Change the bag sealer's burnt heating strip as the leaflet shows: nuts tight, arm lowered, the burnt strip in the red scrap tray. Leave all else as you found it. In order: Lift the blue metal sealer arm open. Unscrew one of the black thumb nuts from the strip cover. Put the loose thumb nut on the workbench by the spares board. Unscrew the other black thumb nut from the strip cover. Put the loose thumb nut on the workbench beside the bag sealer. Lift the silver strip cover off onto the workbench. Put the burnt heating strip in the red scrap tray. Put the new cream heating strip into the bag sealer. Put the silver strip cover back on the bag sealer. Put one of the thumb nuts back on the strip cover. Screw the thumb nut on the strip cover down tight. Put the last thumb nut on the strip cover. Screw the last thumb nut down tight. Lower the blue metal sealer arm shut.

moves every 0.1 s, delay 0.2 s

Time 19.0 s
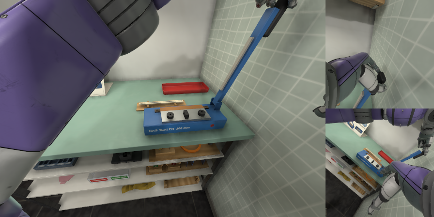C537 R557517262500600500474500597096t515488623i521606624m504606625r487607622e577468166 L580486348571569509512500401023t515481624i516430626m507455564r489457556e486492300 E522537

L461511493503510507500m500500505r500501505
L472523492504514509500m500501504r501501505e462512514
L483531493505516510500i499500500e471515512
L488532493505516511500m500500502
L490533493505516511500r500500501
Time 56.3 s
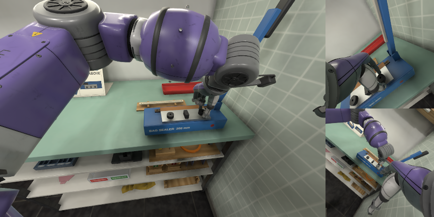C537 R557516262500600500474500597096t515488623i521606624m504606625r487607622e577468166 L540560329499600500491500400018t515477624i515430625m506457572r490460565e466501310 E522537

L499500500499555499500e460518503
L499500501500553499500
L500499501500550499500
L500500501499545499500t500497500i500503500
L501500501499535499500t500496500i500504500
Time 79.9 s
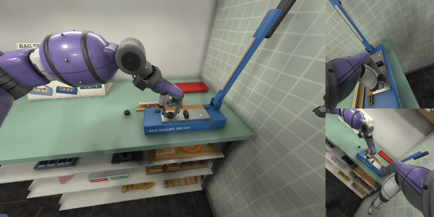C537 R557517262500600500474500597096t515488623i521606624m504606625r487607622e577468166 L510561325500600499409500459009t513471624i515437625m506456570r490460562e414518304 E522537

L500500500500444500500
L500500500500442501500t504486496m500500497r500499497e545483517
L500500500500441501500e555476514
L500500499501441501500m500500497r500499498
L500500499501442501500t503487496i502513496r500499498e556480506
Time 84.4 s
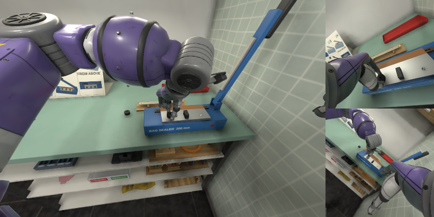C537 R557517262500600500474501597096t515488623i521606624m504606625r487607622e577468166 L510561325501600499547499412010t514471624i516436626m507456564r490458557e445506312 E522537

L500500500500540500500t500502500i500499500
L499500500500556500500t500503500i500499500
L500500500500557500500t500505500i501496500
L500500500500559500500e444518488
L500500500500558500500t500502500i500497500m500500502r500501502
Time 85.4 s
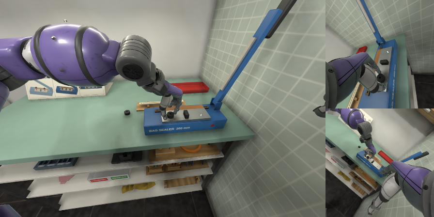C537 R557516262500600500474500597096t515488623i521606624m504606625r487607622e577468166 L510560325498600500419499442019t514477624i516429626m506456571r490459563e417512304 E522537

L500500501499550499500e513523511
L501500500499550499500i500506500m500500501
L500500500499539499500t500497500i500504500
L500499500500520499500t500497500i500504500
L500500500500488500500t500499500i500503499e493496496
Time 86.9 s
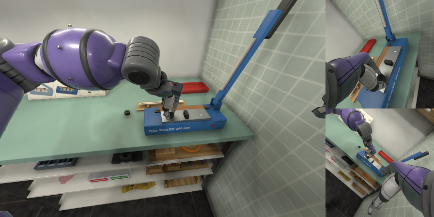C537 R557517262500600500474501597096t515488623i521606624m504606625r487607622e577468166 L510561325500600499455499411010t515471624i515436625m507456567r490460560e420515307 E522537

L501500499500440501500t502488497m500500497r500499498e559479508
L501500499500447501500t501492498i501509497m500500499e551475501
L500499499501460501500t500499500i500502500m500500501r500500501e537475496
L500499499501484501500t500501500i500499500
L500500500500519501500t500502500i500499500r500501501
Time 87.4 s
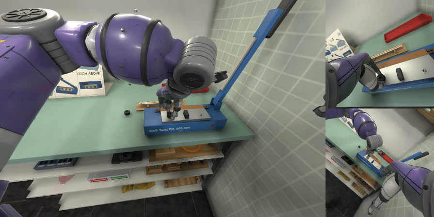C537 R557517262500600500474500597096t515488623i521606624m504606625r487607622e577468166 L510560325501600499550499413010t514471624i515435625m507456564r490458557e446504312 E522537

L500500500500545500500t500502500i500499500m500500501
L499500500500556500500t500503500i500498500
L499500500500559500500t500504500i500497500
L500500500500559500500e443519487
L500499500500557499500t500501500i500498499m500500502r500500503
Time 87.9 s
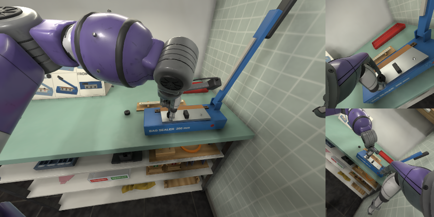C537 R557517262500600500474500597096t515488623i521606624m504606625r487607622e577468166 L510561325499600500498500400015t514474624i515432626m507456566r490459558e438504310 E522537

L500499500500555499500t501501500m500500505r500500505
L499500501499552499500i500499500m499500506r500500506e470515488
L500500501499551499500m499500505
L500500501499549499500i500499500m500500504r500500503
L500500501499549499500t500496501i500505500
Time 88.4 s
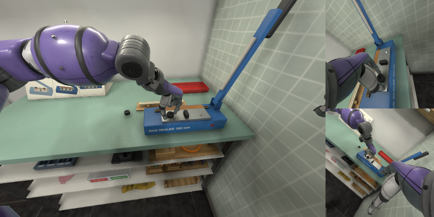C537 R557516262500600500474500597096t515488623i521606624m504606625r487607622e577468166 L510560325499600500416499446018t515476624i515429625m506457571r490460564e416513304 E522537

L500500501499551499500e515522512
L501500500500548499500
L501500500500535499500t500495500i500505500
L500499500500521500500t500498499i500502499
L500500500500510500500t500493498i501505498m500500499r500500499
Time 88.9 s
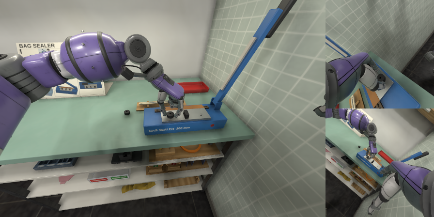C537 R557516262500600500474500597096t515488623i521606624m504606625r487607622e577468166 L510560325500600500404500528013t515473625i515433625m507457574r490460566e419521307 E522537

Lt501489497i502510497m500500497r500500497e503496501
Lt501485496i502513497
Lm500500497r500500497
Lm500500497r500500497
L500500500500490500500m500500497
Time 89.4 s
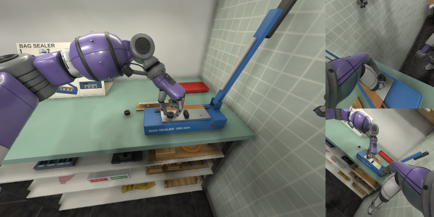C537 R557516262500600500474500597096t515488623i521606624m504606625r487607622e577468166 L510560325500600500409500541010t516471624i516436625m507457572r490459563e423522309 E522537

L500500500500469501500m500500497r500499497
L500500500500453500500m500500497r500499497
L500500500500449499500
L500500500500451499500m500500497r500499497e489486491
L500500500500452500500
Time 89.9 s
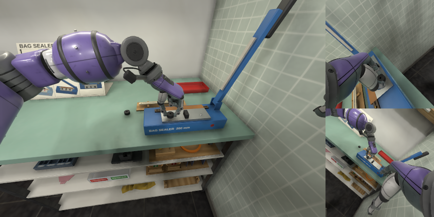C537 R557516262500600500474500597096t515488623i521606624m504606625r487607622e577468166 L510560325500600500400500495010t514471624i516436625m507456567r490459559e417520306 E522537

L500500500500451500500e508493504
L500500500500450500500t503486496m500499498r500499499
L500500500500445500500
L500500500500441500500e544484517
L500500500500441501500e554479515
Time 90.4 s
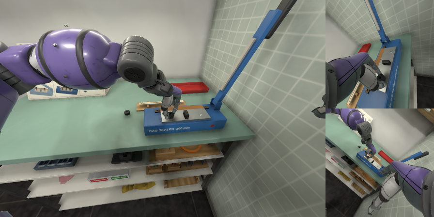C537 R557517262500600500474501597096t515488623i521606624m504606625r487607622e577468166 L510560325500600500441500420010t514471624i516436625m507456564r490457556e418516305 E522537

L500500500500441501500e557479512
L500500500500442501500e556481507
L500500499500449501500t502493498i501506498e549479501
L500500499500464502500t500499500i500499500e535480497
L500500499499491501500t500501500e511484495
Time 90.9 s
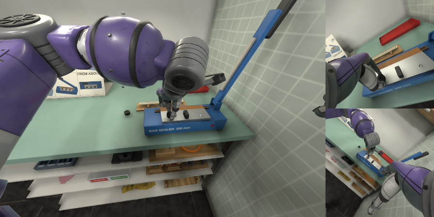C537 R557517262500600500474500597096t515488623i521606624m504606625r487607622e577467166 L510560325501600500539500408010t514471624i516436625m507455563r490457556e443506312 E522537

L500500500499526501500t500502500i500499500
L499500500499549500500t500503500i500499500
L500500500500558500500t500503500i500498500
L500500500500558500500t500504500i500497500
L500500500500558500500m500501503r500501502
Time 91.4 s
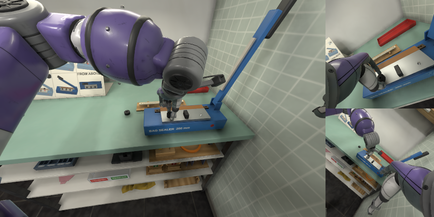C537 R557517262500600500474500597096t515488623i521606624m504606625r487607622e577468166 L510560325500600499515500401015t514474624i515433625m507455563r490457556e442501310 E522537

L499500500500557499500m500500506r500502506e452521485
L499499500500555499500m500502507r500503507
L500499500499552499500m499500506r500502506
L500500501499550499500m499500505r500501505
L500500501499549499500t501498500i500502500m499499504
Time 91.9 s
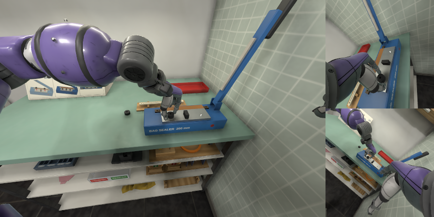C537 R557517262500600500474500597096t515488623i521606624m504606625r487607622e577468166 L510560325499600500424499435018t514477624i515430625m507457570r490460562e418511304 E522537

L500500501499551499500t501495500i500505500e508521508
L501500501499551499500
L501500500499545499500t500496500i500505500
L501499500500533499500t500496500i500505500
L500500500500505500500t500499499i500503499
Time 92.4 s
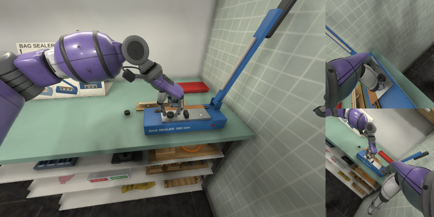C537 R557516262500600500474500597096t515488623i521606624m504606625r487607622e577468166 L510560325500600500402500518013t515473624i516434626m506456574r490460566e418520306 E522537

L500501500500472501500t500493498i501507498m500500498r500500499
L499501500500453501500t500487496i501512496m500500497r500500497
L499500500500449500500t501486497i501513496e480487488
L500500500500450499500m500500497r500500497
L500499500501449499500t503488497m500500497r500500497
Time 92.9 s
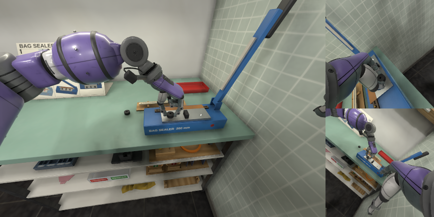C537 R557516262500600500474500597096t515488623i521606624m504606625r487607622e577468166 L510560325499600500400499493010t514471624i516436625m506456572r490460564e417521306 E522537

L500500500501449500500i502513496m500500497
L500500500500447500500m500500497r500499497
L500500500500443500500
L500500499501442501500m500500497r500499497
L501500499501441501500e556480515
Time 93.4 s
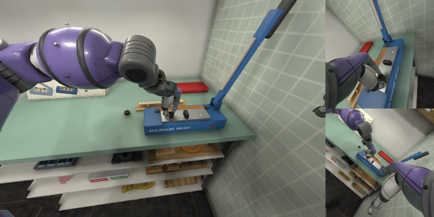C537 R557517262500600500474500597096t515488623i521606624m504606625r487607622e577468166 L510560325500600499455499411010t515471624i515436625m506456567r490459559e423513307 E522537

L501500500500441501500m500500497r500499498
L500500499500443501500t502490498i502512497e555477504
L500500499500454502500t501496499i501505499m500500499e545475498
L501499499501471502500t500501500i500499500m500500502r500501501e527480496
L500499499500502501500m500500502
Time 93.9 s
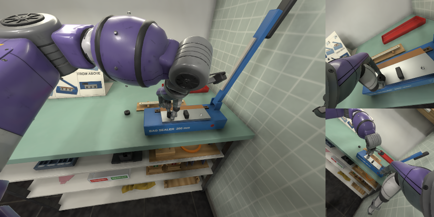C537 R557517262500600500474501597096t515488623i521606624m504606625r487607622e577468166 L510560325501600500544499410010t514471624i515436625m506456564r490458557e444506312 E522537

L500500500499534500500t501502500i500499500
L499500500499553500500t501503500i500499500
L500500500500559500500t500504500i500497500
L500500499500558500500e445517489
L500500499500559500500m500500502r500500502
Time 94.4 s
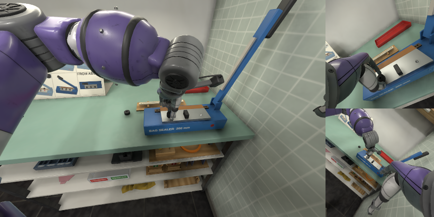C537 R557516262500600500474500597096t515488623i521606624m504606625r487607622e577468166 L510560325500600499508499400015t515474624i515433626m506456566r490459558e440503310 E522537

L499499500500557499500i500499500m500499503r500501505e455520485
L499500501500554499500m500499504r500501506
L500500501500550499500m500499503r500500505
L500500501499549499500m500500502r500500503e489512496
L500500501499549499500t501498501i500504500m500501505r500500503
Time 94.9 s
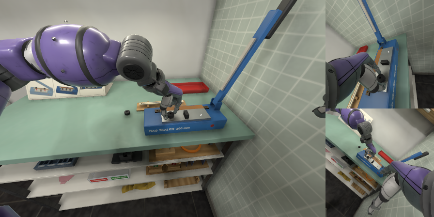C537 R557517262500600500474500597096t515488623i521606624m504606625r487607622e577468166 L510560325499600500421499439019t515476624i515430626m506455569r490460563e417512304 E522537

L500499501499551499500t501496501i500506500e510521509
L501500500499550499500t500496500m500501503
L500500500499541499500t500494500i500506500
L501499500500526499500t500497499i500504499
L500500500500495500500t500492498i501508497m500500498r500500498e497496498
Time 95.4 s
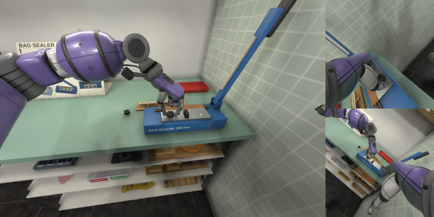C537 R557516262500600500474500597096t515488623i521606624m504606625r487607622e577468166 L510559325500600500403500523012t515473625i515435626m506456574r490460566e418520306 E522537

L500501500500465501500t500487496i502513496m500500497r500500497e481490489
L499500500500450500500t500485496i502513496m500500497
L500500500500450499500t502486496i502514496m500500497r500500497
L500499500500451499500m500500497r500500497e494484493
L500500500500451500500m500500497e504488500
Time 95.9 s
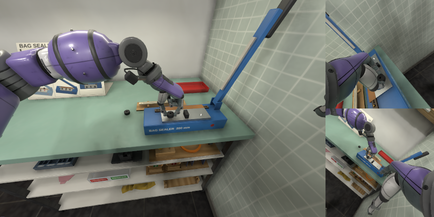C537 R557516262500600500474500597096t515488623i521606624m504606625r487607622e577468166 L510560325499600500401499487009t514471624i516436625m506456571r490460564e416519305 E522537

L500500500500450500500m500500497r500500497
L500500500500447500500
L500500500501444500500t503487497m500500497r500499497
L501500500501441501500
L501500499500441501500m500500497r500499498e558480514
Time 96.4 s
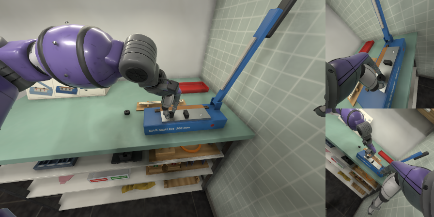C537 R557516262500600500474500597096t515488623i521606624m504606625r487607622e577468166 L510560325500600499449499414009t514471624i516436625m506456567r490460559e419513306 E522537

L500500499500440501500
L500500499500445502500t503490497i501511497r500499499e554480504
L501500499500456502500t501496499i500504499m500500501r500500501e543479499
L501499499500472501500t500501500i500499500e527480495
L500500499500486501500t500502500
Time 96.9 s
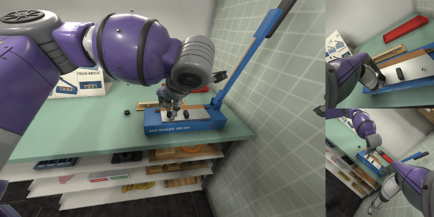C537 R557516262500600500474500597096t515488623i521606624m504606625r487607622e577468166 L510560325501600500546499411010t514471624i515436625m507456564r490458557e445505312 E522537

L500500499500495501500t500502500i500499500
Lt500503500i500499500
Lt500504500i500496500m500500502r500501501
L500500500t501504500i500495499r500501504
Li500497499m500500506r500501506
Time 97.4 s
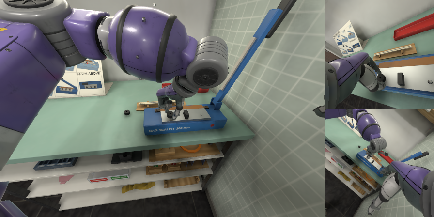C537 R557516262500600500474500597096t515488623i521606624m504606625r487607622e577468166 L510560325500600500562500422014t514474624i515433626m507456565r490459558e453500311 E522537

L500500500500504500500i500499500m500500506
L500500500500523500500m500500506r500500504e481498498
L500500500500544500500
L499500500499555500500
L499500500499558499500e441524495
